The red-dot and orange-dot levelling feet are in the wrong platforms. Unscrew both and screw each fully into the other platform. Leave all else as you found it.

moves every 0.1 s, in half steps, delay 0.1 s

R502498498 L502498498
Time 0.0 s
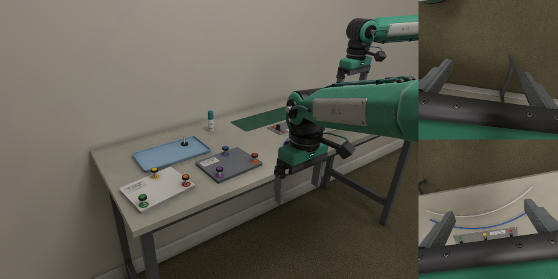C528 R620592503500600500414500449110e712538521 L546614394500600500414500449110e573529309

L502498500
L500500502500502500500
L493502505502504500500e488520501
L487506509504508498500e482536500
L480510514506512499500e478544501
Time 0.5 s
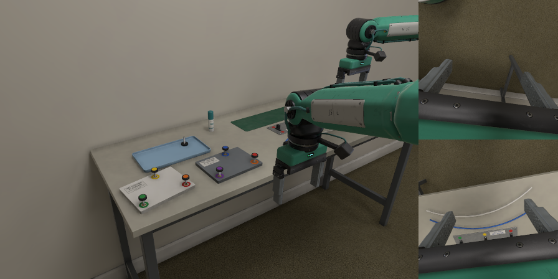C528 R620592503500600500414500449110e712538521 L545614395501600501413501451110e572533309

L476514519506514499500e471554505
R504498500 L473516525506516499500e467564508
L472520533506520499500e462572518
L467524540506524499500e459580523
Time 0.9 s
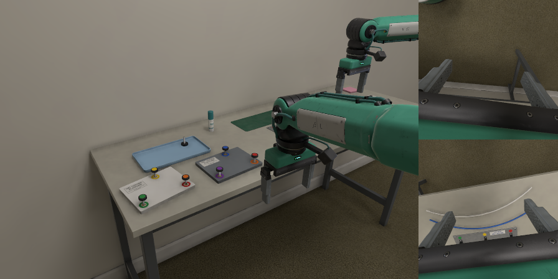C528 R620592503500600500414500449110e712538521 L540617399503600505409504460110e567541310

L466528548508526499500e458588529
L469530557508530499500e457588539
L472528565506532499500e455586555
L475528574506534501500e456584567
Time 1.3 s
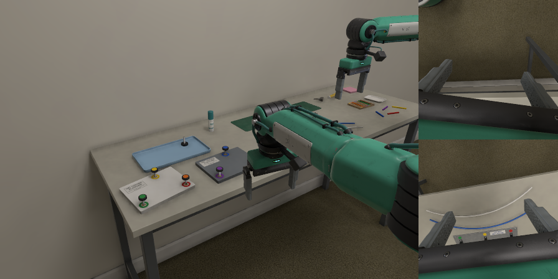C528 R620592503500600500414500449110e712538521 L532624412506599510402508482110e556563319

L478526584506538501500e457584577
L483522591504540502500e461578588
L488516599504540502500e464566600
L496512602502540504500e469554607
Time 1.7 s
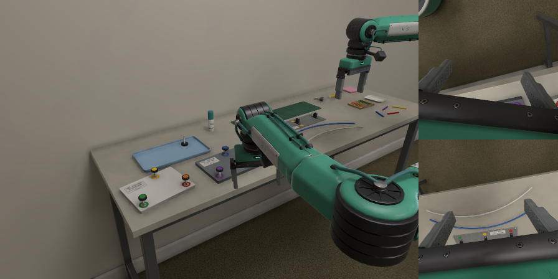C528 R620592503500600500414500449110e712538521 L527630428509599511401508508110e550576332

L502504605501542506500e475544614
L508496604499542506500e480532616
L512488602499540506500e486522615
L517484599499538508500e493514610
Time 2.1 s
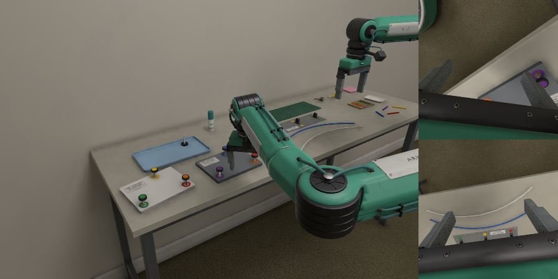C528 R620592503500600500414500449110e712538521 L527631453510599508409506542110e544586361

L519480591497536510500e498504606
L520474583497534510500
L522472573497530508500
L521474565497526508500
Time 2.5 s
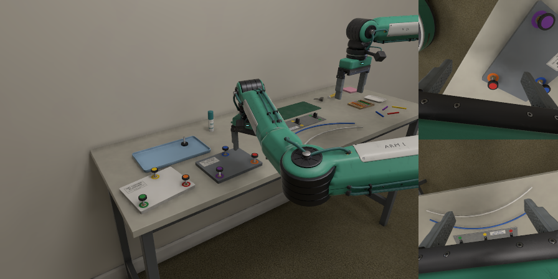C528 R620592503500600500414500449110e712538521 L531627471506600504421502562110e544587377

L518476554497522508500
L517478542497516506500
L513482530497512506500
L510488517500508504500
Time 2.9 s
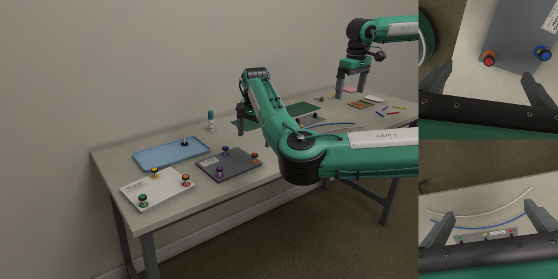C528 R620592503500600500414500449110e712538521 L534623483502600501433501574110e546585391

hold
hold
L502496498500500500500
hold
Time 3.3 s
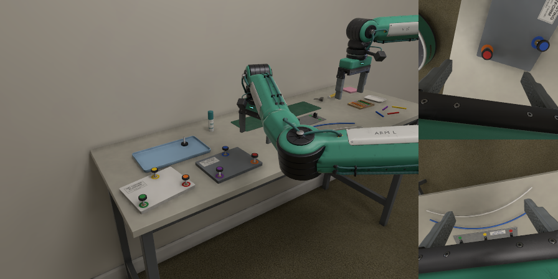C528 R620592503500600500414500449110e712538521 L535621485500600500435500576110e546585394

L502498500500506500460
L502506498500528500460
L502514498500554500460
L502522496500580500462e500500498
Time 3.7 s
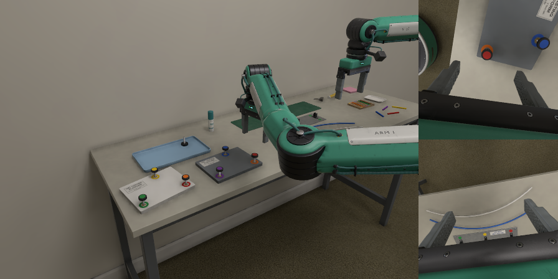C528 R620592503500600500414500449110e712538521 L535623485500600500447500585068e546585394

L502530496502596500500e499500494
L502536496502604500500
L502542498500606502500
L502542500500606502500
